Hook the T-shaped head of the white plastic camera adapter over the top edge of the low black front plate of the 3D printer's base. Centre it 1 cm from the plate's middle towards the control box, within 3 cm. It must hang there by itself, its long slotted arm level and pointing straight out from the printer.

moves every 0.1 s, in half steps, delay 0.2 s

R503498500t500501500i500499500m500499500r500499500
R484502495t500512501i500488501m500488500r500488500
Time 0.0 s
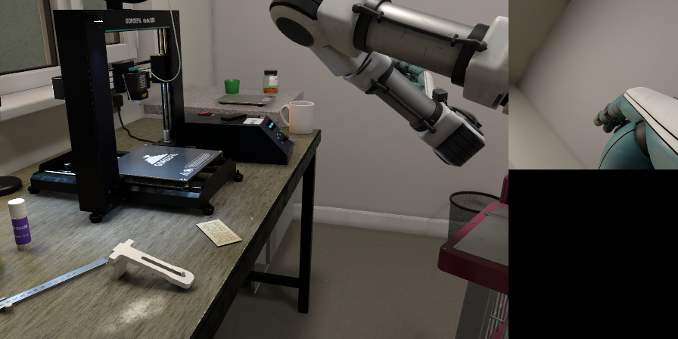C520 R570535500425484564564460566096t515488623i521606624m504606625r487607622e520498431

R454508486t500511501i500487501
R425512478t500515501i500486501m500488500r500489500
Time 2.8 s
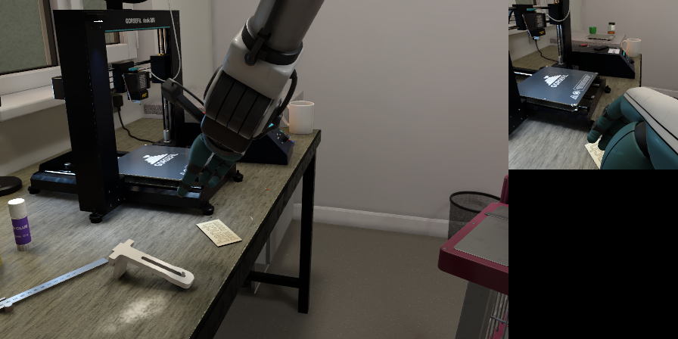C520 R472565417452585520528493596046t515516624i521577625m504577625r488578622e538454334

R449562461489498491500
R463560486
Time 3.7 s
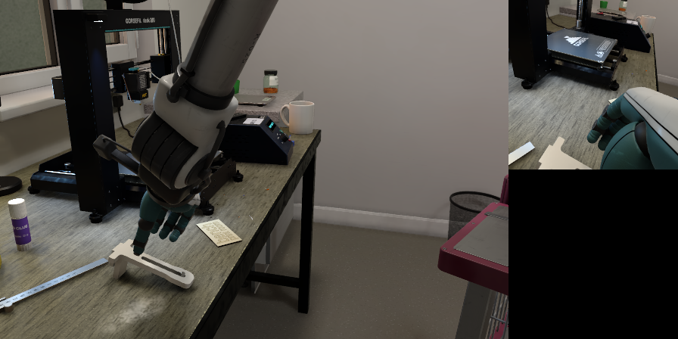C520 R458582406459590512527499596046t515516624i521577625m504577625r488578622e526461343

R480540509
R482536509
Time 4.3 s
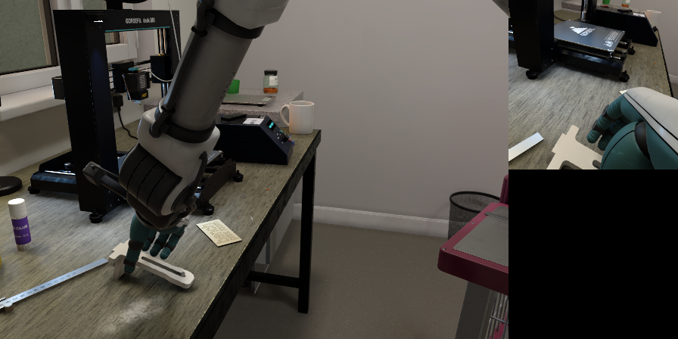C520 R454591408459591512527499596046t515516624i521577625m504577625r488578622e520469344

hold
hold
R503494500
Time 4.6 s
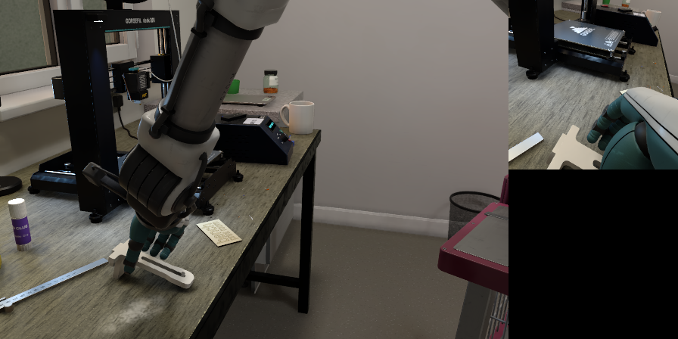C520 R454591408459590512527499596046t515516624i521577625m504577625r488578622e519469344

R504492501
hold
hold
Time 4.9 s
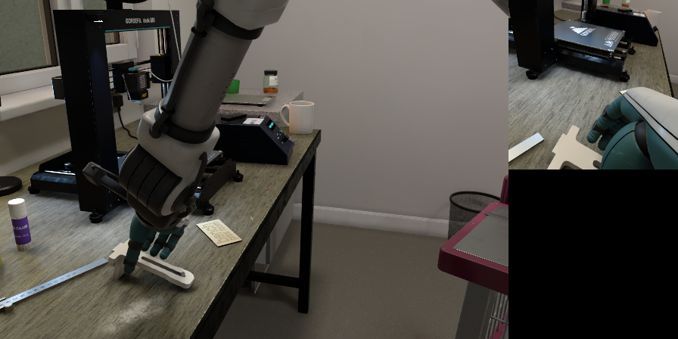C520 R454590407459590512527499596046t515516624i521577625m504577625r488578622e519469344

R503496500
hold
Rt500505500i500496500m500496500r500495500
hold
Ri500496500m500496500r500495500
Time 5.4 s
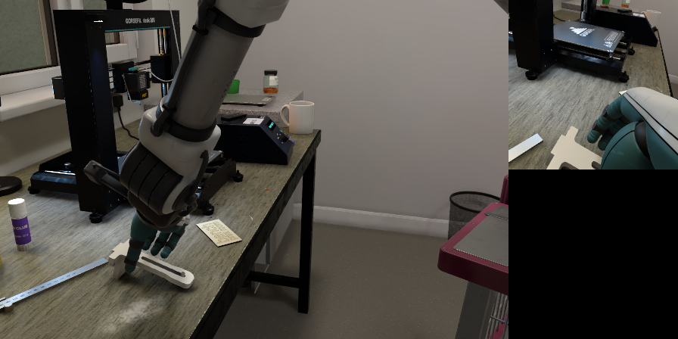C520 R454590408459590512527499596046t515516624i521577625m504577625r488578622e520469344

Rt500504500i500496500m500496500r500495500
Rt500503500i500496500m500496500r500495500
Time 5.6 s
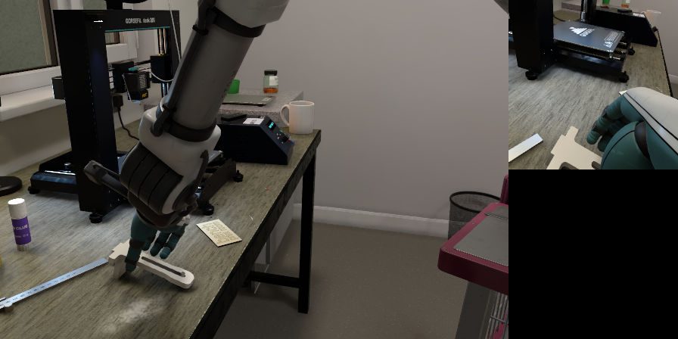C520 R454590408459590512527499596040t515519624i521574625m504574625r488575622e520469344

Rt500503500i500496500m500496500r500495500
Rt500503500i500496500m500496500r500494500
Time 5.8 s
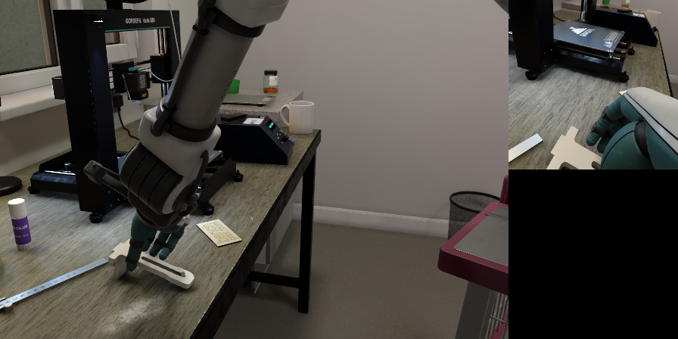C520 R454590408459590512527499596036t515521624i521572625m504572625r488572622e520469344

Rt500503500i500496500m500496500r500494500
Rt500504500i500496500m500496500r500494500
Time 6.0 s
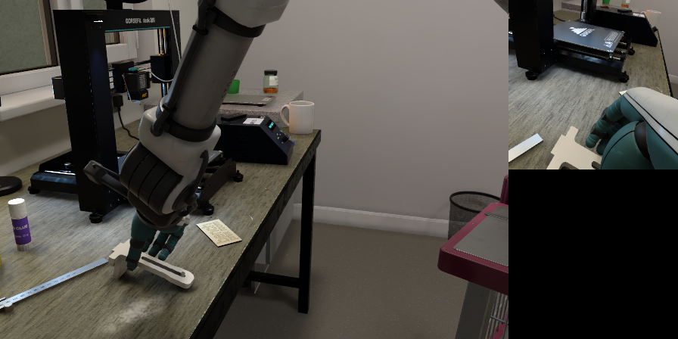C520 R454590408459590512527499596031t515523624i521570625m504570625r488569622e520469344

Rt500504500i500496500m500496500r500494500
Rt500499500i500496500m500496500r500499500
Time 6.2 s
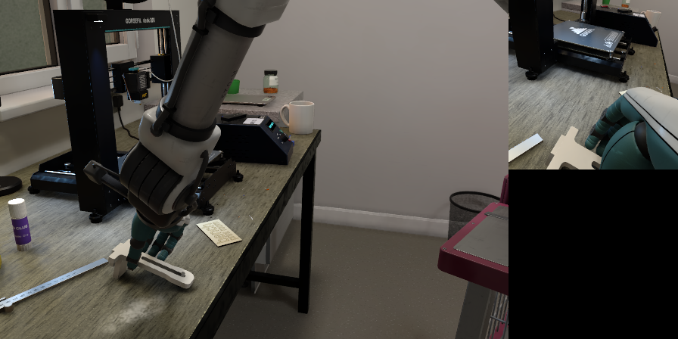C520 R454590408459590512527499596027t515525624i521567625m504567625r488565622e520469344

Ri500501500m500496500
Ri500501500m500496500
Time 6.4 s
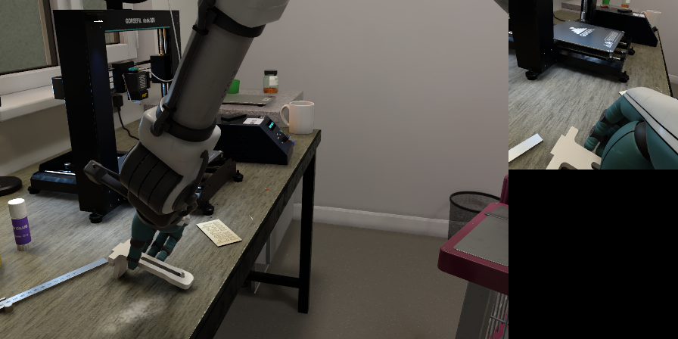C520 R454590408459590512527499596024t515526624i521565625m504565625r487563622e520469344

Rt500503500i500499500m500501500r500499499
Rt500509498i500495499m500500499r500498499
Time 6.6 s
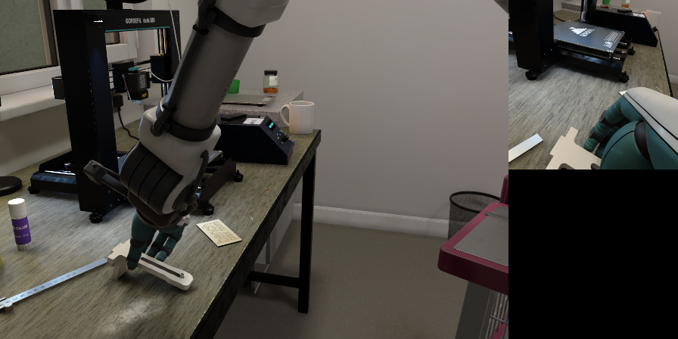C520 R454590408459590512527499596024t515524625i521564625m504563625r487563622e520469344

Rt501515497i500492498m500498499
R503494500t501515496i500492497m500496498e499502494
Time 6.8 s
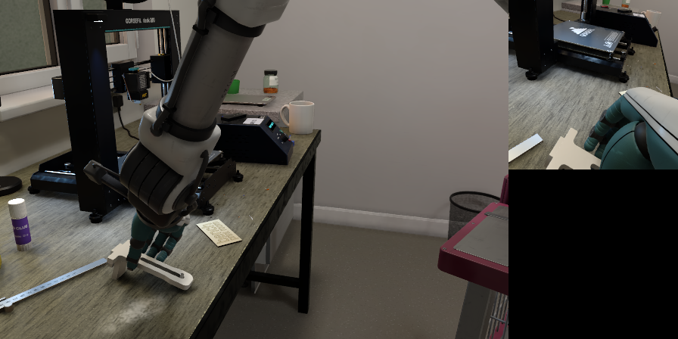C520 R454590408459590512527499596025t515524624i521565625m504562625r488563622e520469344

R503476500i500492498r500498499e509488502
R503454503m500495499e518470512
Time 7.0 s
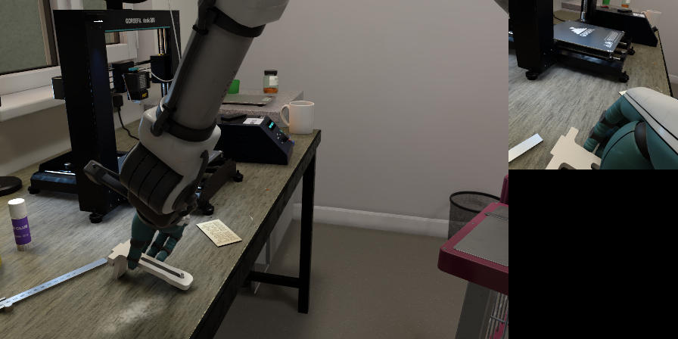C520 R454590408459590512527499596022t516526624i521564625m504563625r487562621e520469344

R505438509e527456524
R506438515t500513497i499491498e528456525
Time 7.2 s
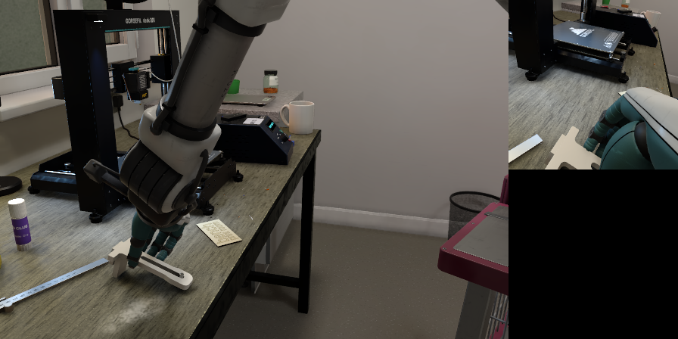C520 R454589408459590512527499596021t516527624i521563625m504563625r487562621e520468343

R506454512
hold
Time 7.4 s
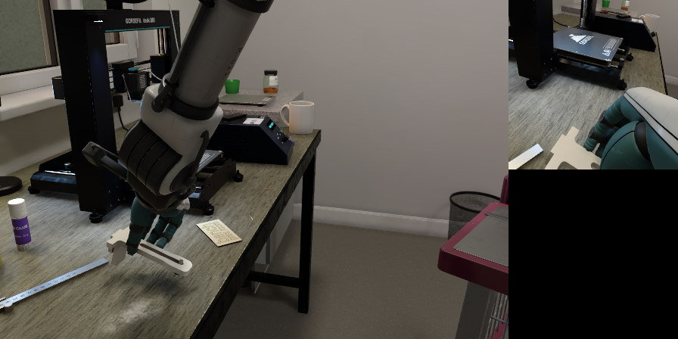C520 R454583408459590512527499596021t516527624i521564625m504563625r487562621e523463346

hold
hold
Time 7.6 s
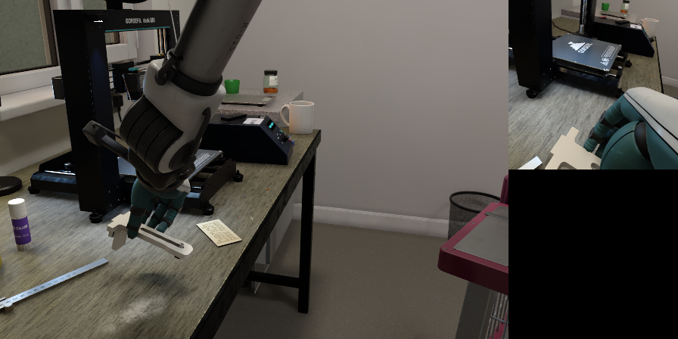C520 R455578410459590512526499596021t516527624i521563626m504562625r487562621e526460348

R519490528
R538484558
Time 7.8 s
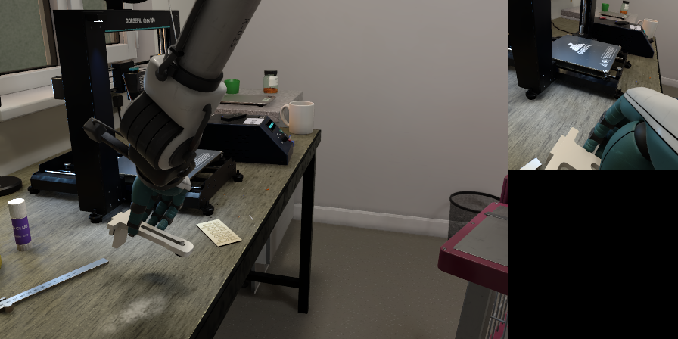C520 R455578410459590512526499596021t516526624i521563626m504562625r487562621e526459348

R550478581500500497500
R557476589499498494500
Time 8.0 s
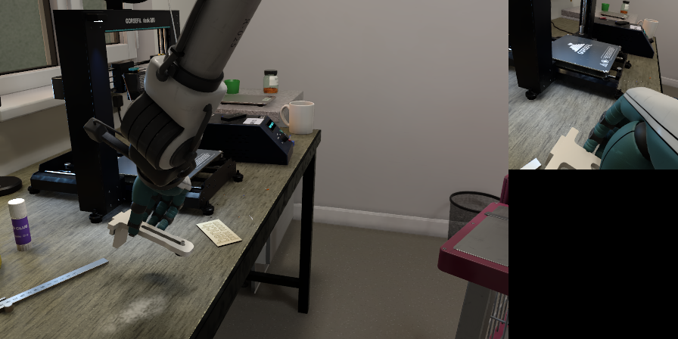C520 R456577412459590512527499596021t516526624i521563626m504562625r487562621e526459349

R558474593498498493500e511478544
R558476593498500490500e511480553
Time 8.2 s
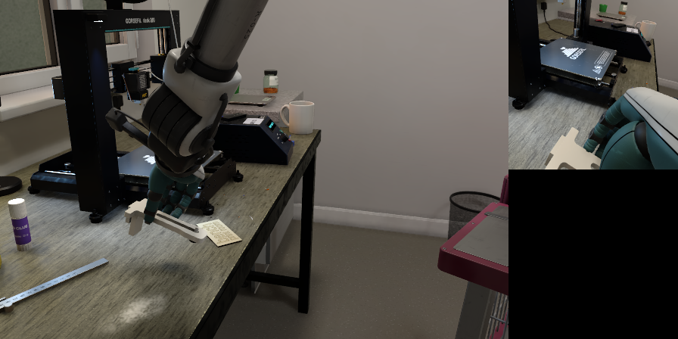C520 R460576420460591512526499596021t516526624i521563626m504562625r487562621e527457352

R556476594499500489500e513478570
R554478595498498486500e517478581
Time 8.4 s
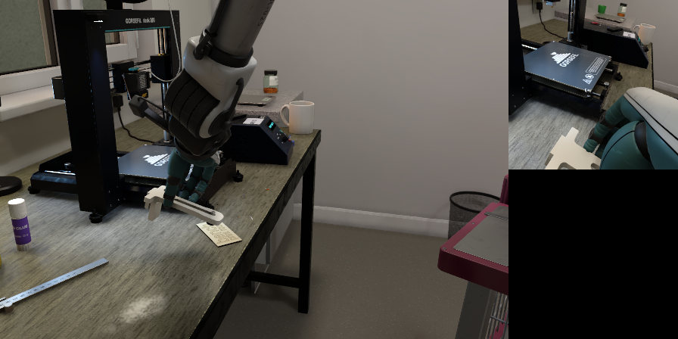C520 R466573430462592511526499597021t516526624i521563626m504562625r487562621e529454357

R555480598497498485500e519480585
R552484595497498485500t499514496i500492497m500496498r500499500e518486586
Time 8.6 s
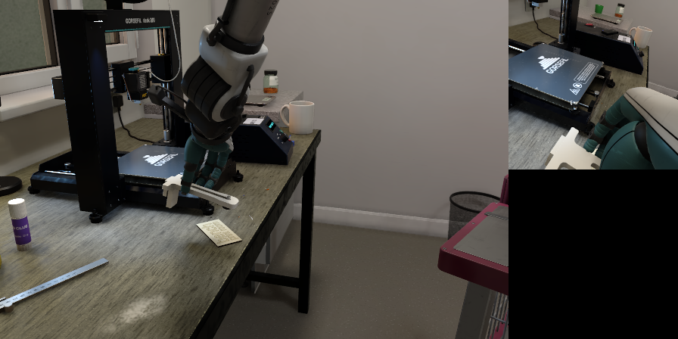C520 R472571439466593510526499597021t516526624i521563626m504562625r487562621e530452363

R549486601497498485500e518492589
R547490602497498485500e515500587
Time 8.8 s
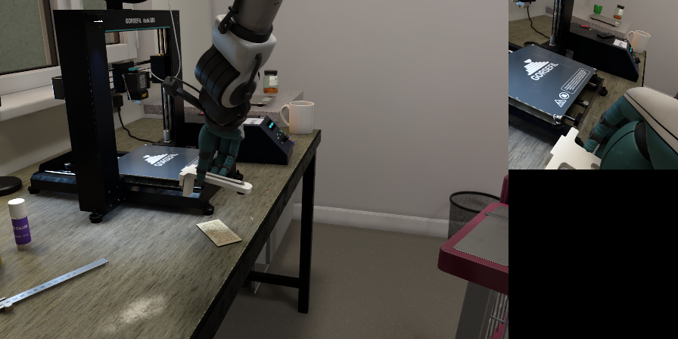C520 R478570449471595509525498597021t516526624i521563626m504562625r487562621e532450372

R544496605497498485500e511508586
R537502601497498487500e508516583
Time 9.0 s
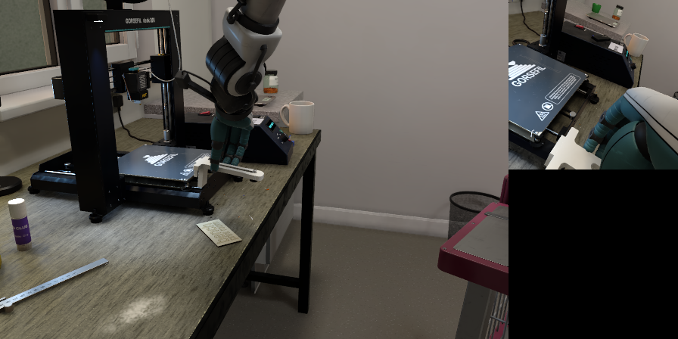C520 R483569460476597508524498597021t515526624i521563625m504562625r487562621e534448381

R526508598498500490500e502524581
R518514596498500490500e497532577
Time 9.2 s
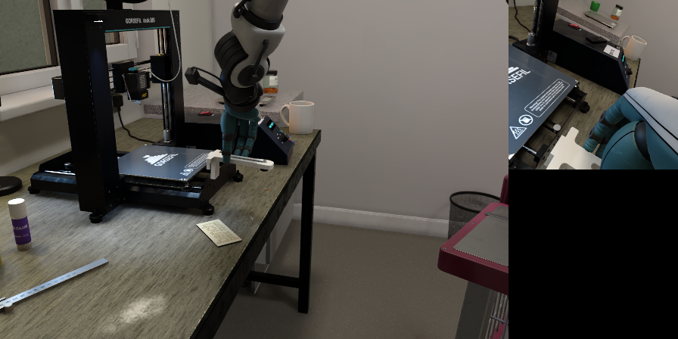C520 R487568471482598506523498597021t515526624i521563625m504562625r487562621e536449390

R504518578
R496518556
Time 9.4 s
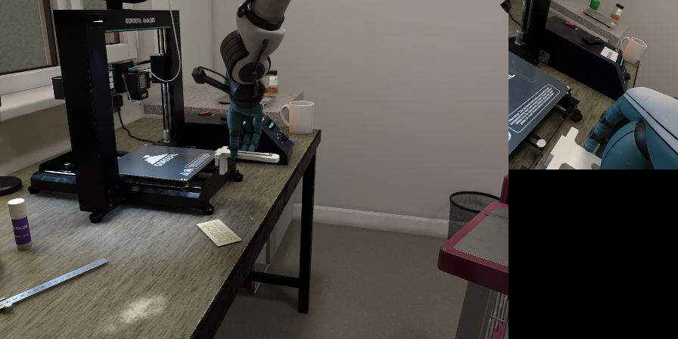C520 R490570481486599505523498597021t515526624i521563625m504562625r487562621e536451399

R497508529
R500500510
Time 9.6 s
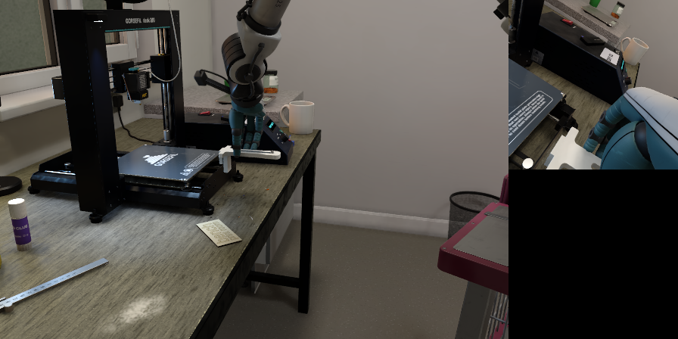C520 R491572490489599504522498597021t515526624i521563625m504562625r487562621e535454406

hold
hold
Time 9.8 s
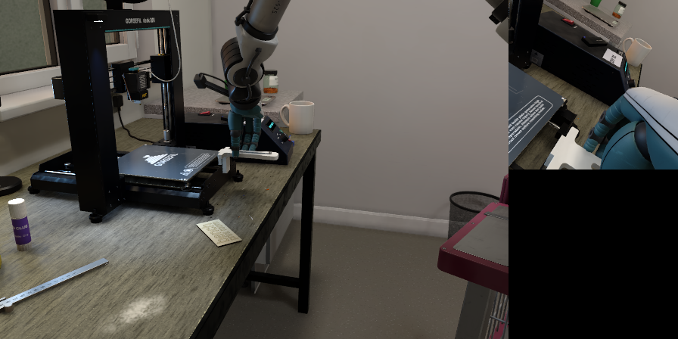C520 R490574494489599504522498597021t515526624i521563625m504562625r487562621e535457409

hold
hold
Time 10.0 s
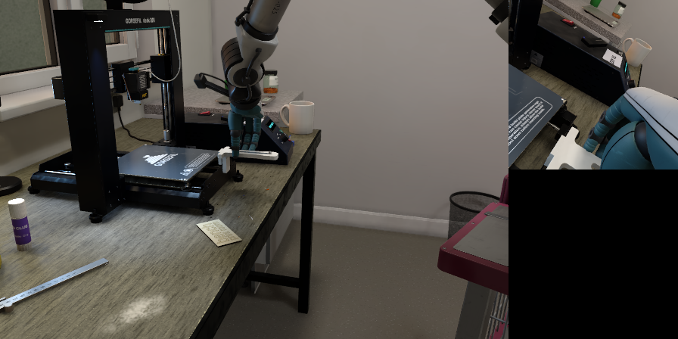C520 R490574494489599505522498597021t515526624i521563625m504562625r487562621e535457409

hold
hold
R503496497
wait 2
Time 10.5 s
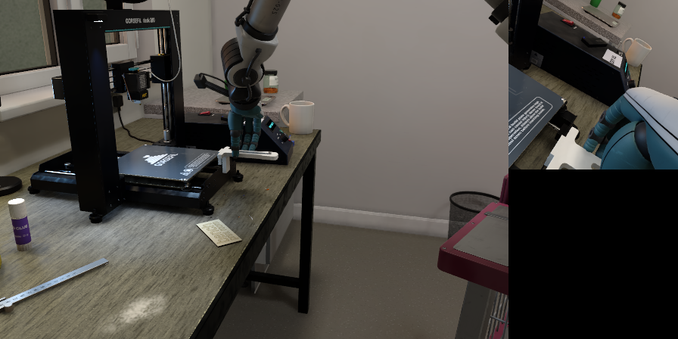C520 R490574494489599505522498597021t515526624i521563625m504562625r487562621e535457409

hold
R496500505497502497500
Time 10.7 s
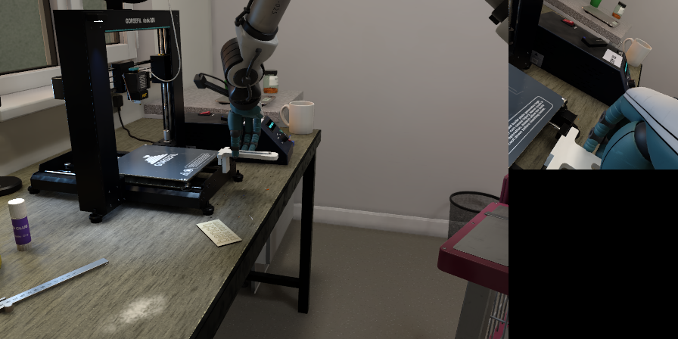C520 R490574494488599505522498597021t515526624i521563625m504562625r487562621e535457409

R491502508494504495500
R491502508495504496500
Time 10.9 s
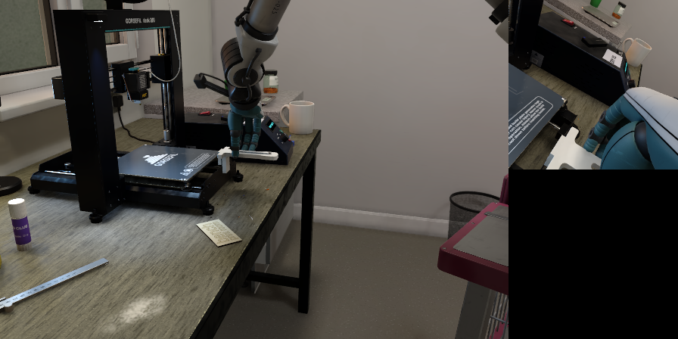C520 R490574494489599505522498597021t515526624i521563625m504562625r487562621e535457409

R493502502
R497508500
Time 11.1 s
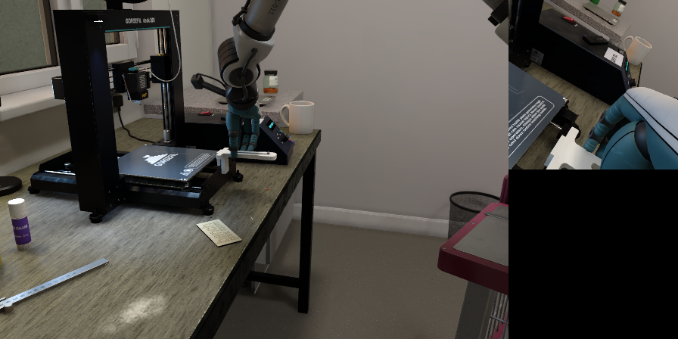C520 R489574495490600503524500597021t515526624i521563625m504562625r487562621e535458411

R502514501
R502510501
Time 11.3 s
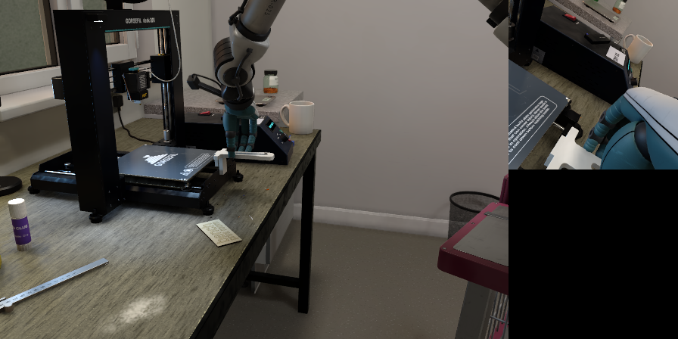C520 R488575495491600502524500597021t515526624i521563625m504562625r487562621e535459412

Rt501514497m501495498
hold
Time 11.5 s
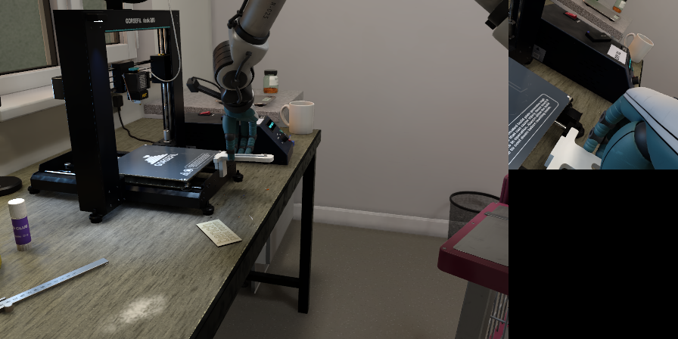C520 R488576495491600502525500597021t515526624i521563625m504562625r487562621e534460413

hold
R504506501502500507500
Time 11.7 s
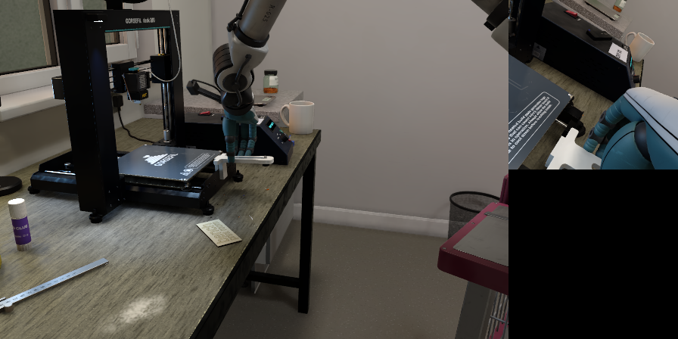C520 R488577495491600502525500597021t515526624i521563625m504562625r487562621e533460413

R506516499504500511500
R505520497502500510500
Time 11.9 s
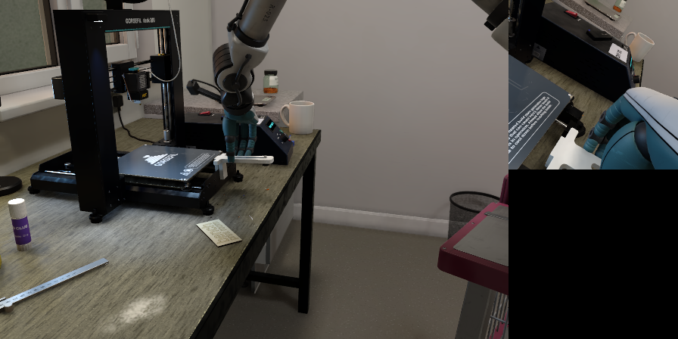C520 R488577495491600502525500597021t515526624i521563625m504562625r487562621e533460413

R503516500
R502508501
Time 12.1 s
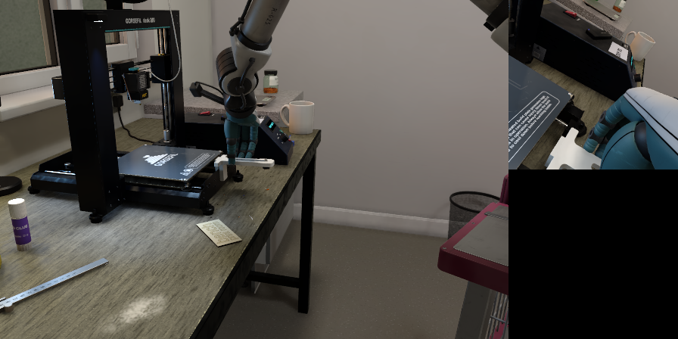C520 R488579495487599503525500597021t515526624i521563625m504562625r487562621e532461411

hold
hold
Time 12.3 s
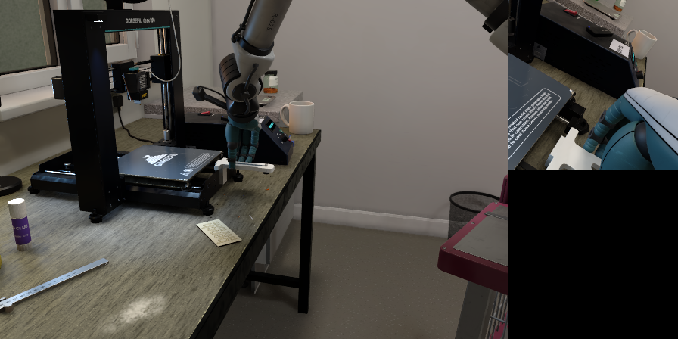C520 R488581495485599504525500597021t515526624i521563625m504562625r487562621e531462411

Rt501507498i500496499m500498499r500499500
Rt500499500i500499500m500499500r500499500
Rt500498500i500502500m500502500r500502500
R501498498t500496500i500504500m500504500r500505500
Rt500491500i500512500m500512500r500512500
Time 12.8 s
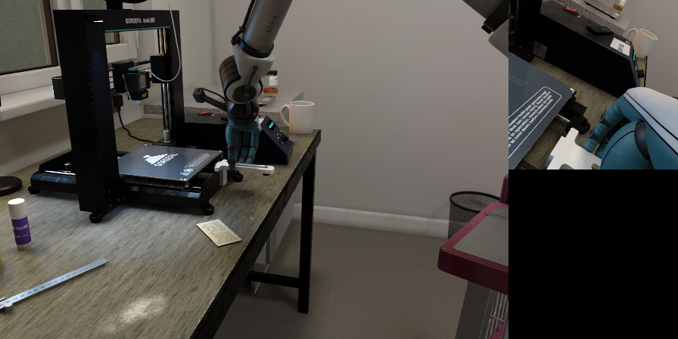C520 R488582495485599504525500597023t515525624i521563625m504563625r487562622e530462411

Rt500490500i500513500m500514500r500512500
Rt500494500m500510500r500511500
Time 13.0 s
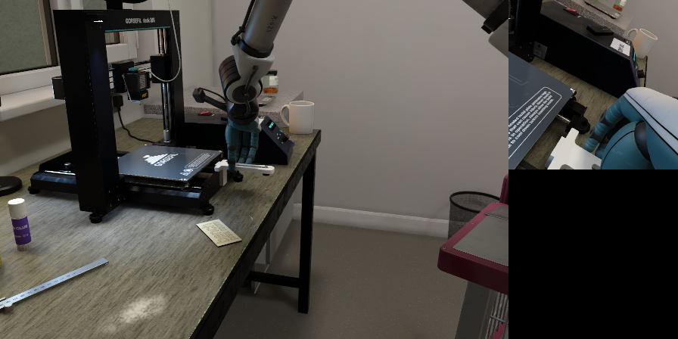C520 R488582495485599504525500597026t515524624i521565625m504564625r487564621e530462411

Rt500499500i500504500
hold
